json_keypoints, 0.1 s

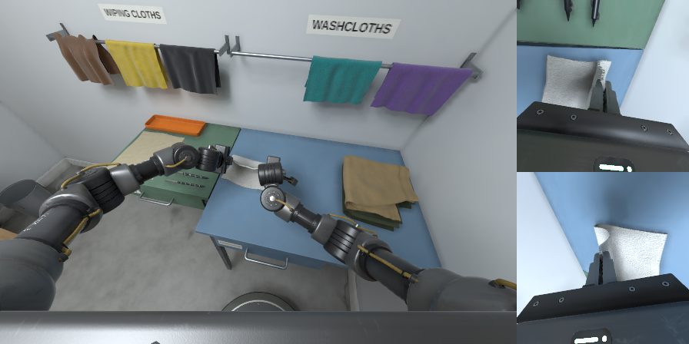R 640 -59 881, 70 -10 -71, -69 17 -70, 3. L 701 130 881, 68 -20 -71, 68 -20 71, 3. Base. Head 0 50. Camera 127 0 1486, 64 0 -77, 0 -100 0
{"right": {"points": [556.8, -46.9, 966.7, 648.4, -60.8, 889.6, 632.3, -56.8, 873.3]}, "left": {"points": [619.1, 154.3, 966.1, 708.2, 127.9, 889.3, 692.8, 132.5, 873.2]}, "base": [0.0, 0.0, 0.000], "head": [0.001, 0.881]}

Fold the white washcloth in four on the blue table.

{"right": {"points": [543.1, -39.3, 955.3, 632.5, -56.0, 876.1, 615.2, -51.2, 859.4]}, "left": {"points": [607.1, 159.7, 955.3, 693.0, 133.6, 875.1, 679.1, 137.8, 861.4]}, "base": [-0.2, 0.0, 0.000]}
